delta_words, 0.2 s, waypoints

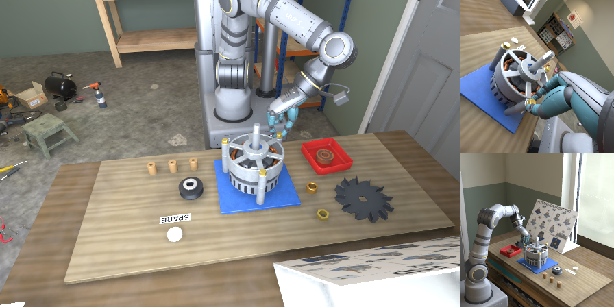R 112 398 517, 0 100 0, -99 0 -12, 3, tips 13 28 104, 13 49 106, 6 38 53. Base. Camera 527, -1 67 74, 100 1 0

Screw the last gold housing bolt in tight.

R up 2 near 1 ccw 21 open 1t500499500i500501500m500500500 B500500500
